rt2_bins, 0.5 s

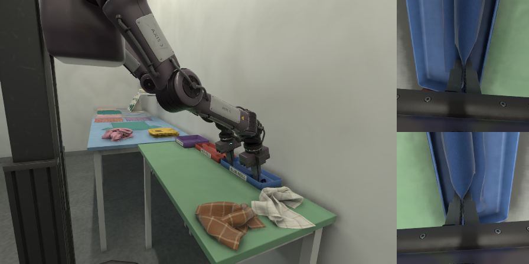R 611 -149 27, 26 0 -97, 96 -1 26, 3. L 612 30 27, 26 0 -96, -96 1 -26, 4. Base. Camera 58 -721 365, 43 88 -21, 90 -44 3

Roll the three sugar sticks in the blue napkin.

0 128 128 128 128 128 128 249 128 128 128 128 128 128 252 128 128 128
